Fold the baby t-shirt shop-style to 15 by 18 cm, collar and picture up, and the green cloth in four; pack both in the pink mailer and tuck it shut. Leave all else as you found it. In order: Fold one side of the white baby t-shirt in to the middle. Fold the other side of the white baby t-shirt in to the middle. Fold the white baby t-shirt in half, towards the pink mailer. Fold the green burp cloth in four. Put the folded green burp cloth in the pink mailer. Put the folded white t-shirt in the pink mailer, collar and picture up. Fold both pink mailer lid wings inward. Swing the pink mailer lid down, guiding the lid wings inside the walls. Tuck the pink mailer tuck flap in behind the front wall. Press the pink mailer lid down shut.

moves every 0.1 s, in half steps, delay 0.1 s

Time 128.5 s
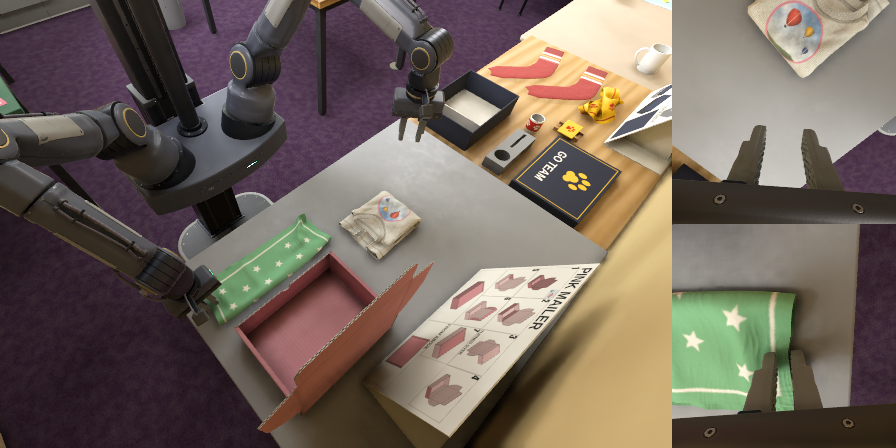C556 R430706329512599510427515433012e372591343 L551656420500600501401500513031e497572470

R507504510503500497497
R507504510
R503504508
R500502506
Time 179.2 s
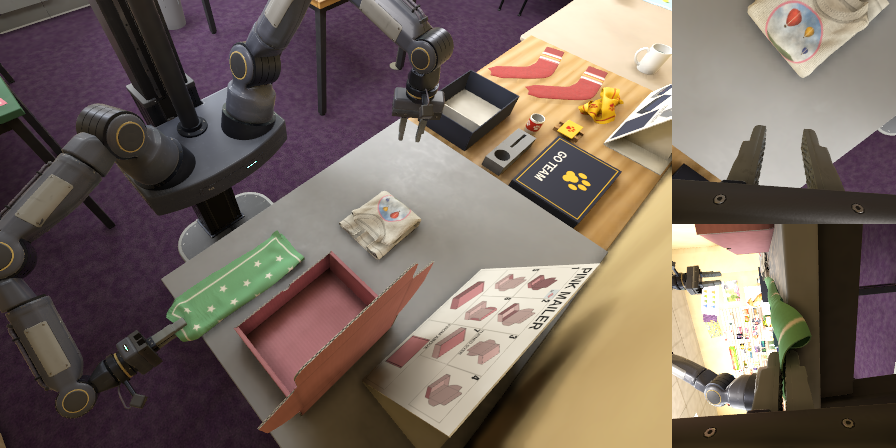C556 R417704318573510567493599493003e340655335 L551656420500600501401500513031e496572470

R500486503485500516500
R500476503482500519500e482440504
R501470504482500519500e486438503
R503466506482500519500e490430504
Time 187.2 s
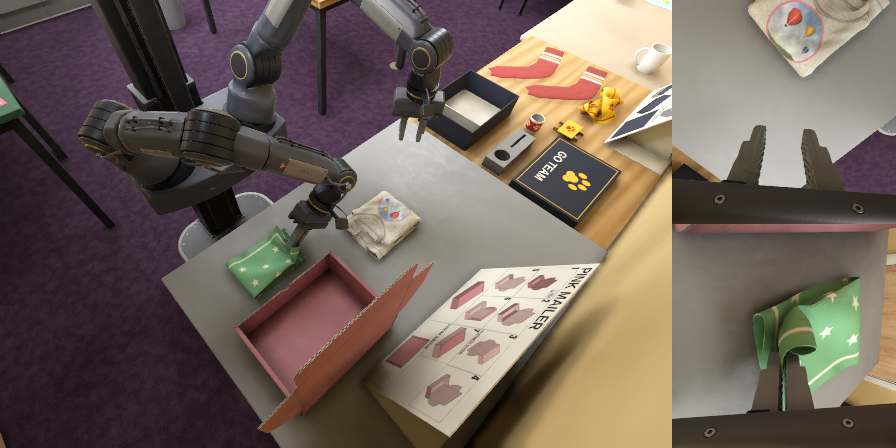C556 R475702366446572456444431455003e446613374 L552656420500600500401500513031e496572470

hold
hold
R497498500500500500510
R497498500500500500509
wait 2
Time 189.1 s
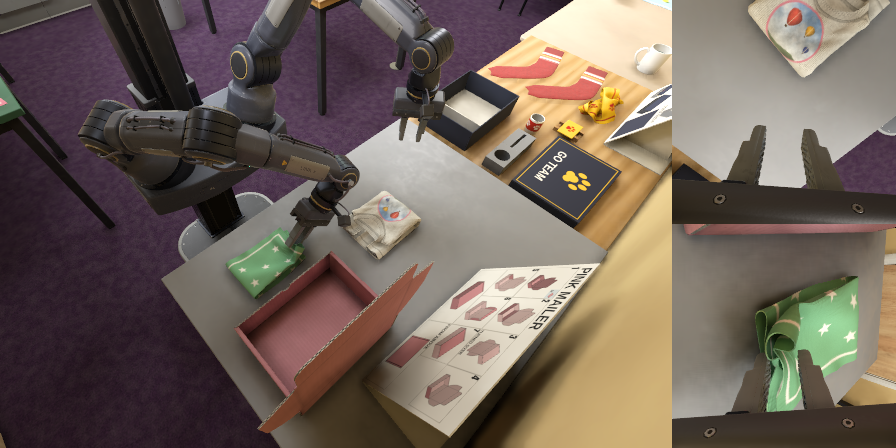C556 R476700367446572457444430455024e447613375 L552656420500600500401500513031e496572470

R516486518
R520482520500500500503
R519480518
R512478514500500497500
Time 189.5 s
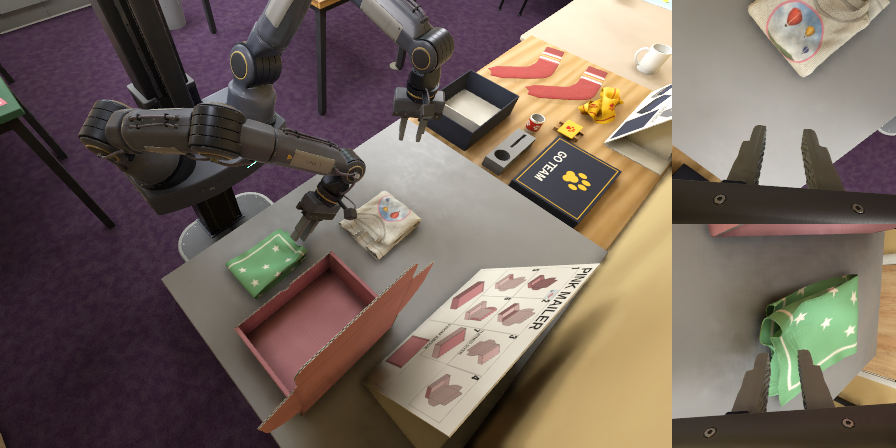C556 R480698371446572457444430455024e448613378 L552656420500600500401500513031e496572470

R503474506507500490500
R493470499514498483500
R484466493518498479500
R477462492518498476504
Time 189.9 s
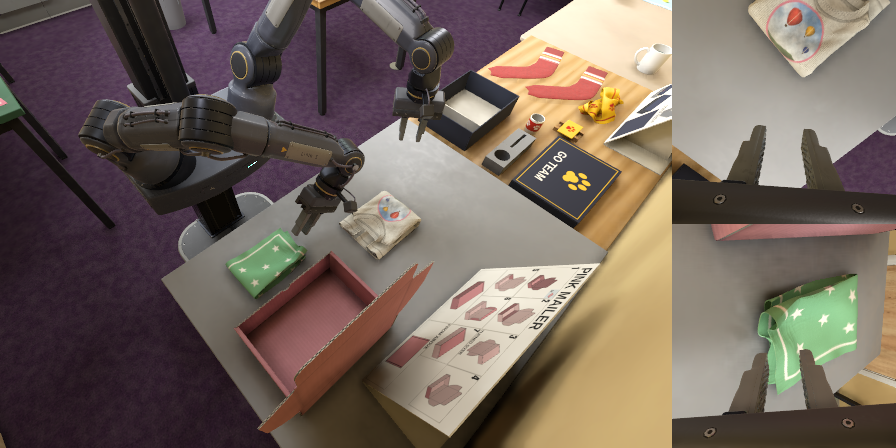C556 R481692372452578461439438451027e445608377 L552656420500600500401500513031e496572470

R473458488518498476500e431444447
R469456486518498479500
R466460483518498479500
R466464483518498479503
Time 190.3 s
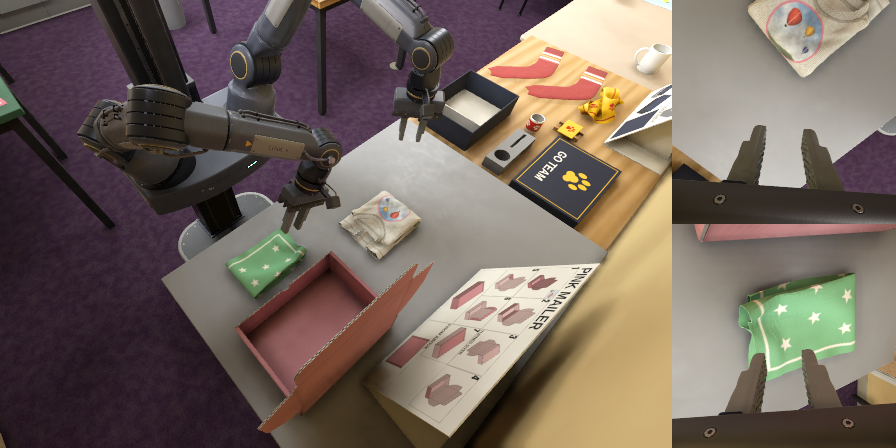C556 R476684370466589471431455443031e431596367 L552656420500600500401500513031e496572470

R466468481518498479500
R467476479518498479500
R463484475515498481500
R460488472514498486503
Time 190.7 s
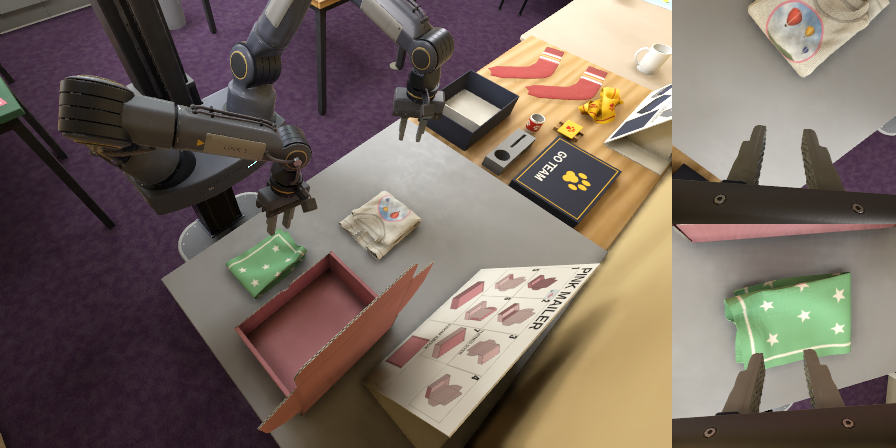C556 R470679366479596481427472438034e414587359 L552656420500600500401500513031e496572470

R454490467513498487500
R450490462513498487500e420488476
R450492462513498487500
R456494465513498487503
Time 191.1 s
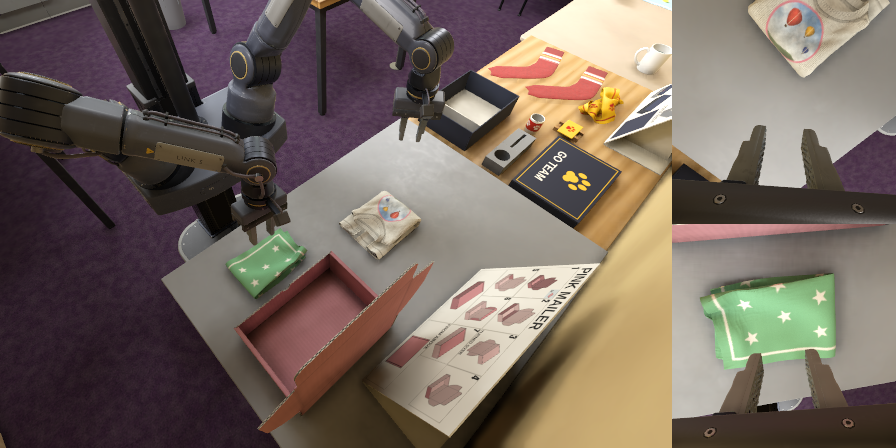C556 R460677358491599491426487434037e398583354 L552656420500600500401500513031e496572470

R464496474511498486500
R476496482510498487500
R487496490507498493500
R494498497
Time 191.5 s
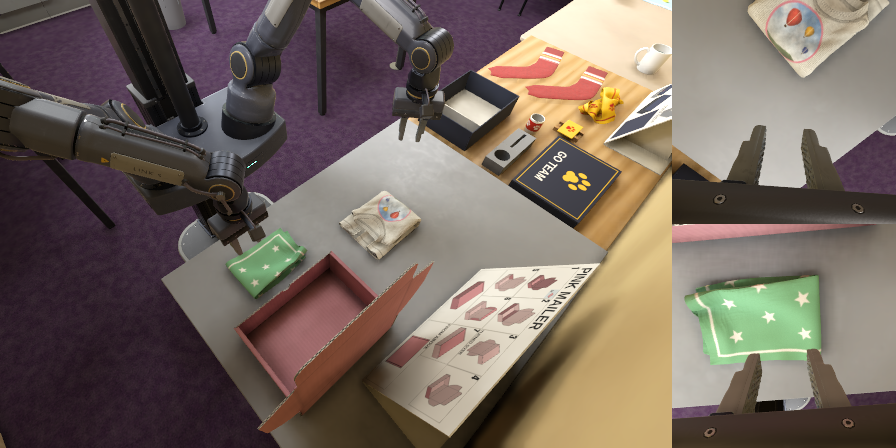C556 R454676353500600499426499432040e385581352 L551656420500600500401500513031e496572470

hold
hold
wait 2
R496500504 B501500500
R492498506 B503501500
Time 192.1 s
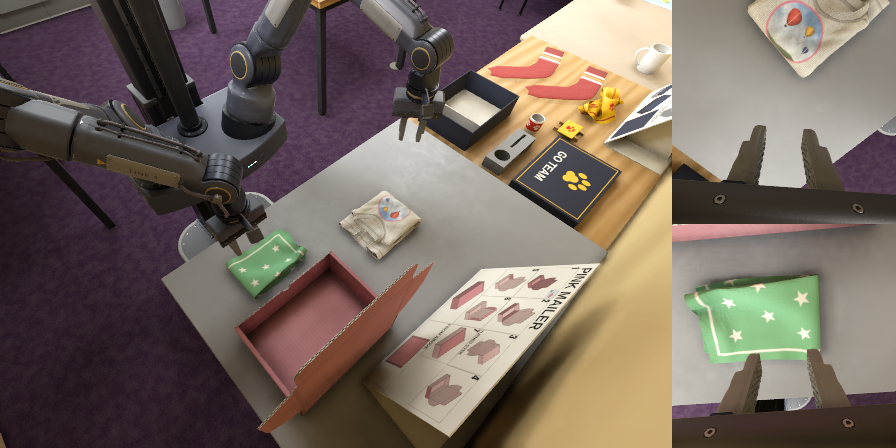C556 R453676353500600500426500432040e384581352 L551656420500600500401500513031e496572470

R487498507 B506502500
R485498510 B509503500
R482500513 B511503500
R478500514 B512503500
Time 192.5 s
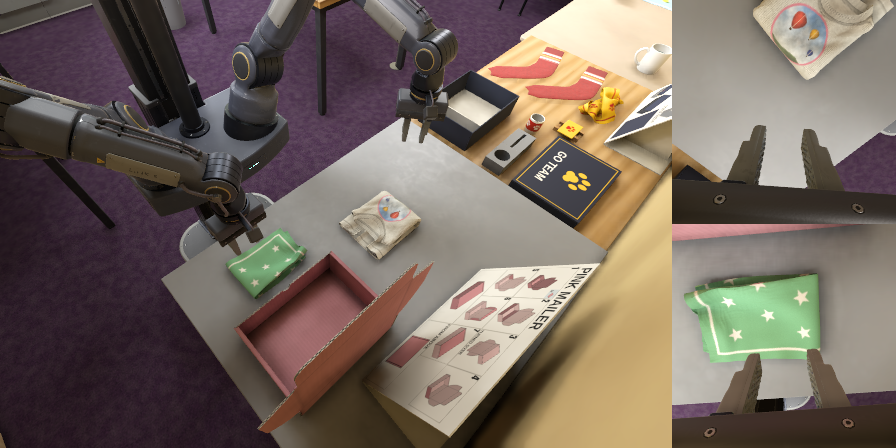C556 R453676353500600500426500432040e384580352 L554656418500600500401500513031e498572468

R473498519 B513504500
R471498519 B515504500
R473498519 B515504500
R471500519 B516504500
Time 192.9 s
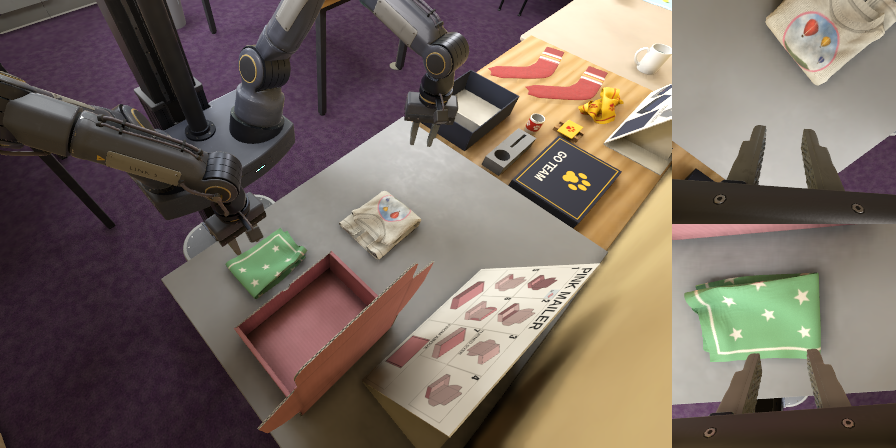C556 R453676353500600499426500432040e385578352 L559656415500600500401500513031e503572466

R471500519 B515505499
R472498517 B515504499
R475498517 B514504500
R478498514 B512503500
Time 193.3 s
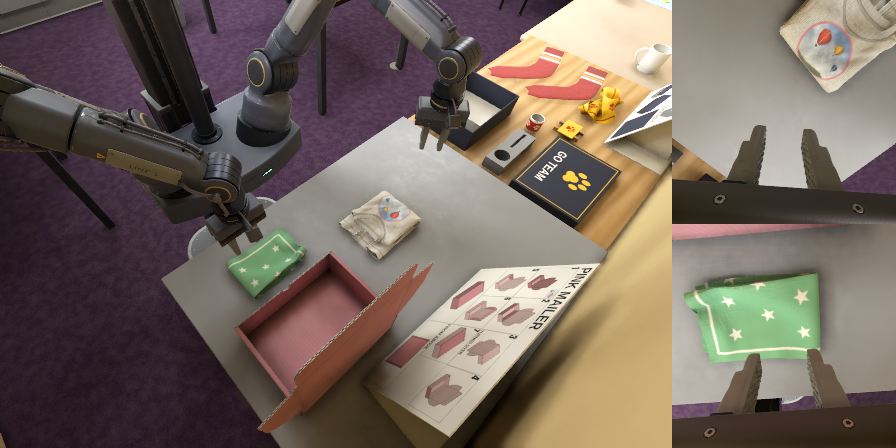C556 R453676353500600499426500432040e387575351 L564656412500600500401500514031e509572462

R482500513 B510503500
R483498512 B508502500
R489498506e490502499 B506502500
R494498503
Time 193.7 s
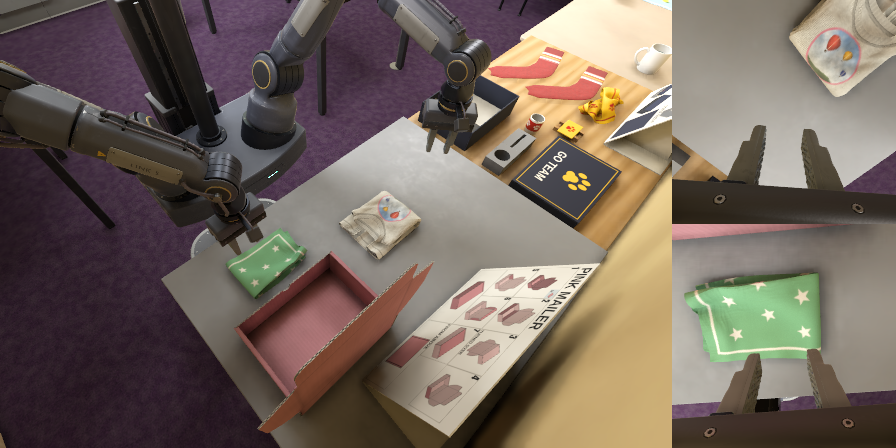C556 R453676353500600500426500432040e388573351 L568656409500600500401500513031e513572460

hold
R497500503
hold
hold
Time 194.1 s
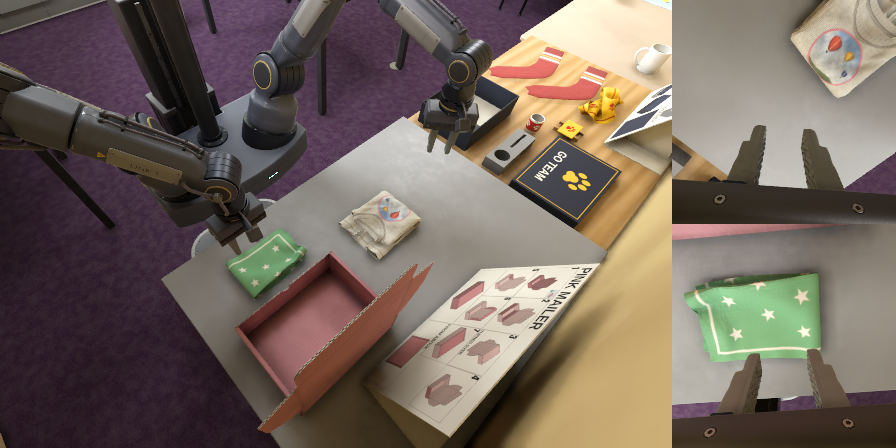C556 R453676353500600500426500432040e388574351 L568656409500600500401500514031e513572459

hold
hold
R496504496501500499500
R494512492503500497500
R490522485504500496500
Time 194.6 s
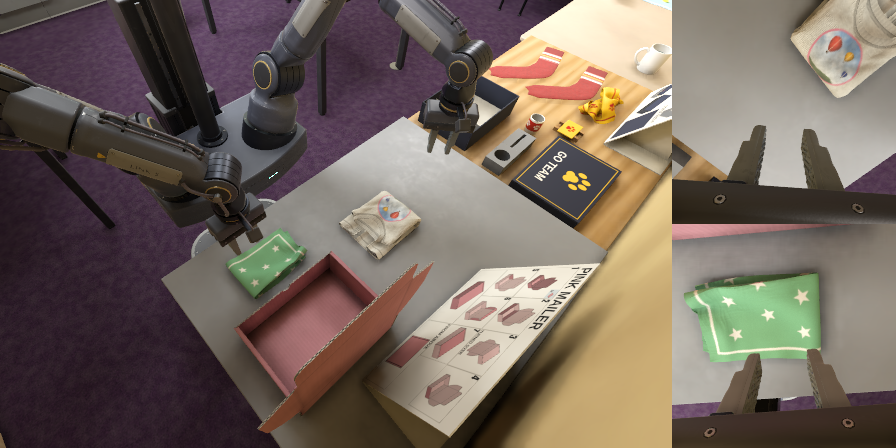C556 R453676353500600500426500432040e388574350 L568656409500600500401500514031e513572459

R486528480506500494500
R484534476506500494500
R487536476503500494500
R490538479503500494500
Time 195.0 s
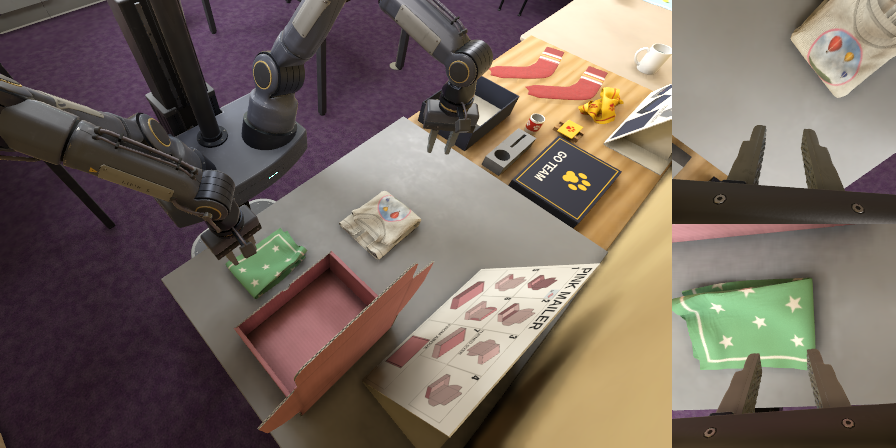C556 R451682349504600504426505433040e386576348 L568656409500600500401500514031e513572459

R490534485
R494530492503500497500
R497530494
R499528496
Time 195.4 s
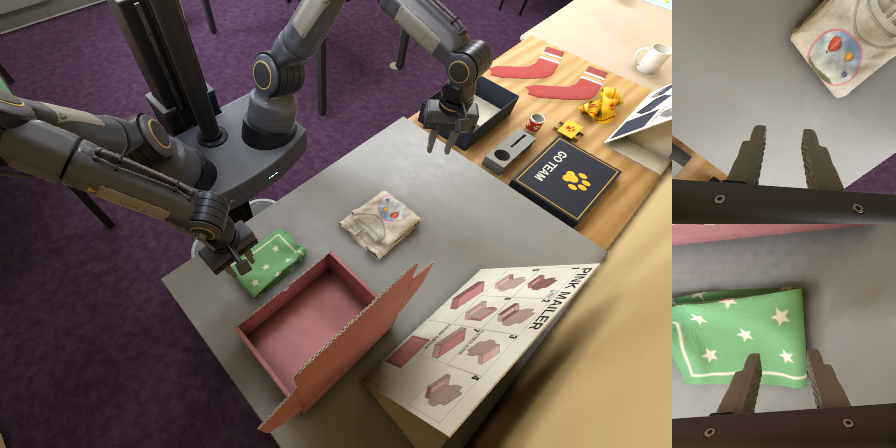C556 R449689345506600506427509433040e386580344 L568656409500600500401500514031e513572459

R499526499
R497522500
R497514500
R497506500
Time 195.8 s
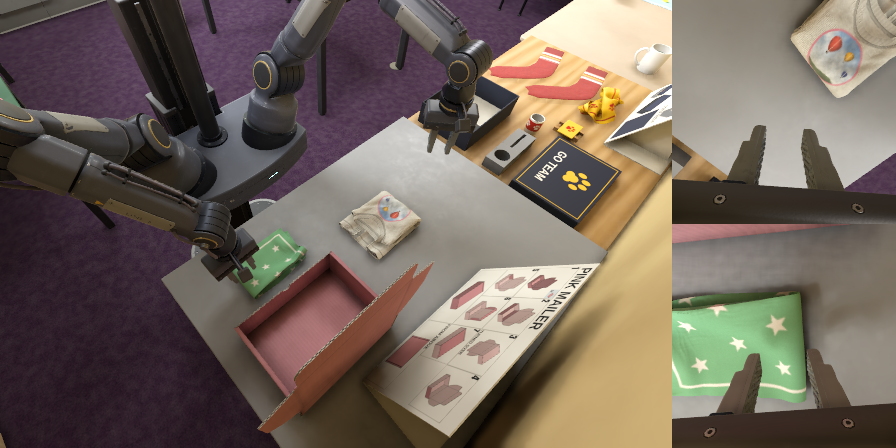C556 R449695345507600506427509433040e389582340 L568656409500600500401500514031e513572459

hold
hold
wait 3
R501498501
hold
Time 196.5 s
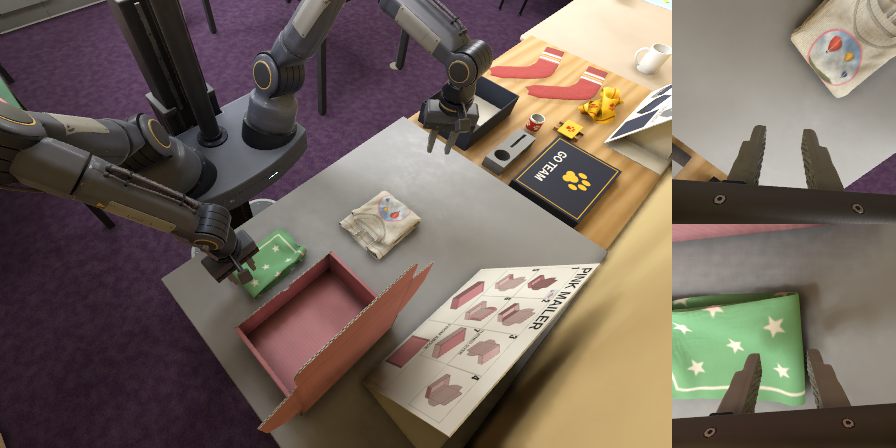C556 R449696345507600506427509433040e389583340 L568656409500600500401500514031e513572459

hold
R500500503
hold
R499500501
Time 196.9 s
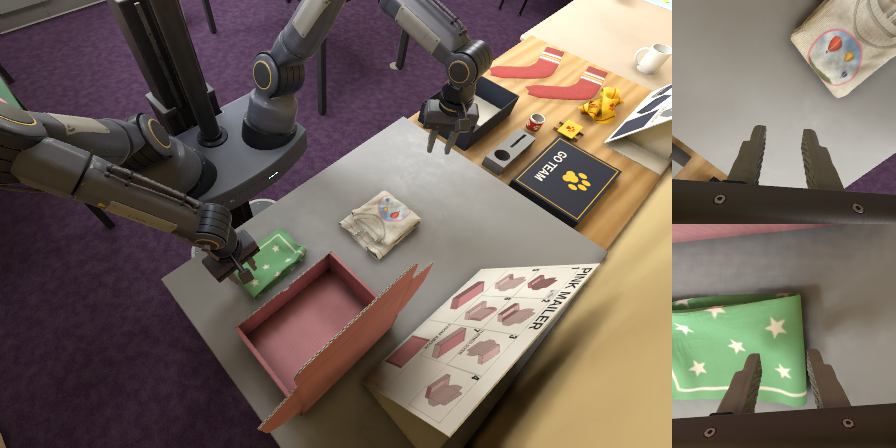C556 R449696345507600506427509433040e389583340 L568656409500600500401500514031e513572459

R497506500
R497512500
R499520501e510516484
R499526501e512520481
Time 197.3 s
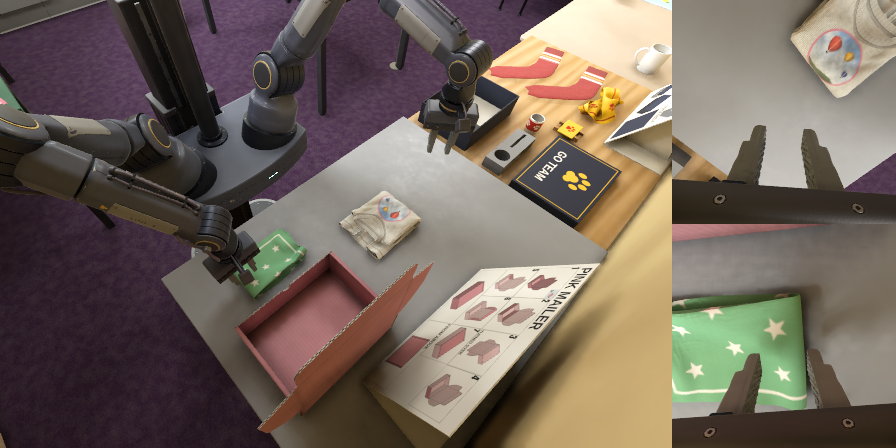C556 R449697345507600506427509433040e390584339 L568656409500600500401500514031e513572459

R499528501e514520483
R499524501
R499518501
R497512500
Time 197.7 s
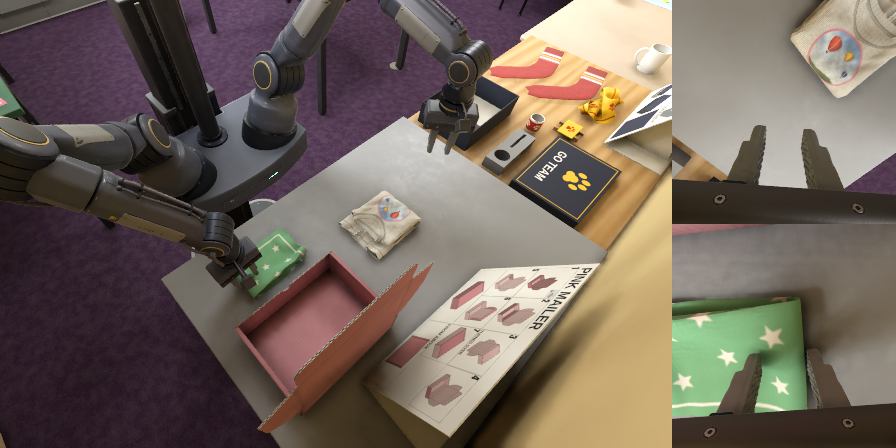C556 R449704345507600506427509433040e392587336 L568656409500600501401500514031e513572459

R499508501
R499506501
R499504501
R500502500
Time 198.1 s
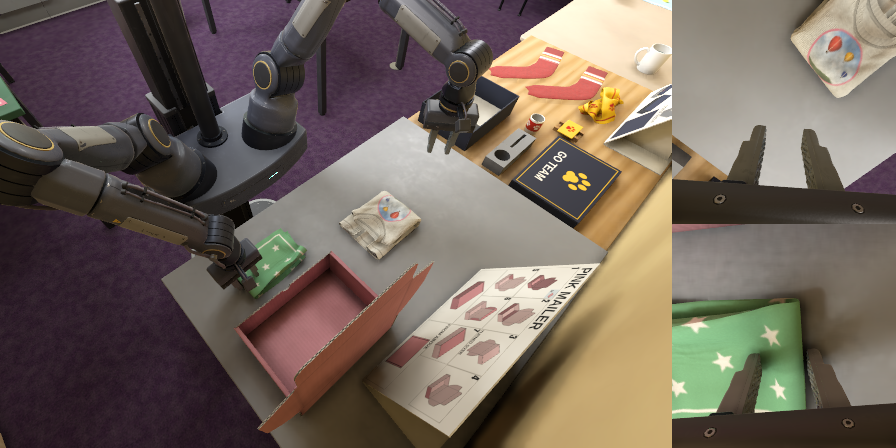C556 R449705345507600506427509433040e394588335 L568656409500600500401500514031e513572459

R500502500
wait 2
R500502500500500500496
R500500500
hold
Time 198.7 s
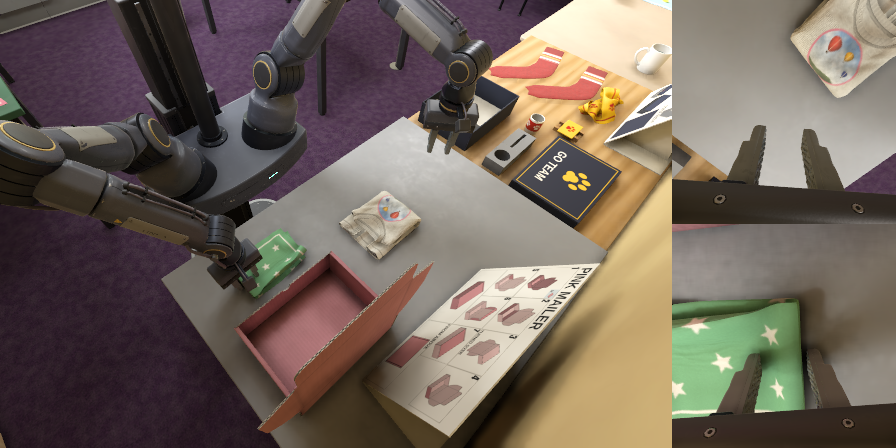C556 R449706345506600506426508433040e394588335 L568656409500600500401500514031e513572459

hold
hold
R499500501
R500500503500500500496
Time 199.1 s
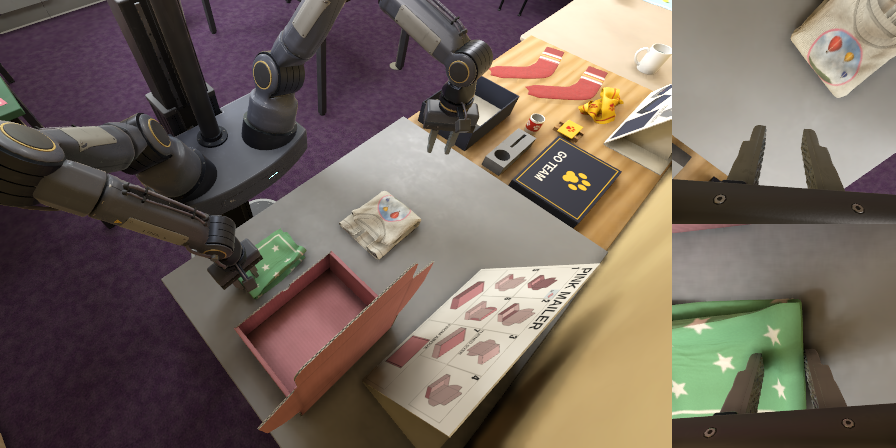C556 R449706345506600506427509433036e394588335 L568656409500600500401500514031e513572459

R501500504
R501500504500500500495
R501500504
R501500504500500500496
